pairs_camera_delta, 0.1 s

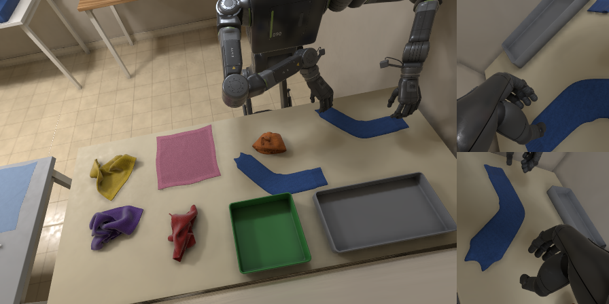R 397 -214 992, 10 49 87, 73 56 -40, 39, tips 15 20 124, 21 74 125, 4 74 125, -13 75 122, -28 77 109. L 679 -174 938, 10 49 87, 2 -87 49, 39, tips 15 -20 124, 21 -74 125, 4 -74 125, -13 -74 122, -28 -77 109. Base. Camera 910, -10 -49 -87

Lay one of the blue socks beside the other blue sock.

R: position x=+42 y=-9 z=+31 rotation rx=+0.0 ry=+0.1 rz=-0.1 thumb thumb_x=+0 thumb_y=+0 thumb_z=+0 index index_x=+0 index_y=+0 index_z=+0 middle middle_x=+0 middle_y=+0 middle_z=+0 ring ring_x=+0 ring_y=+0 ring_z=+0 little little_x=+0 little_y=+0 little_z=+0 | L: position x=+51 y=+0 z=+23 rotation rx=-0.3 ry=-2.2 rz=-4.3 grip=-1 thumb thumb_x=+0 thumb_y=+1 thumb_z=+0 index index_x=+0 index_y=+0 index_z=+0 middle middle_x=+0 middle_y=+0 middle_z=+0 ring ring_x=+0 ring_y=+0 ring_z=+0 little little_x=+0 little_y=-1 little_z=+0 | base forward=+0 left=+0 turn_left=+0.0
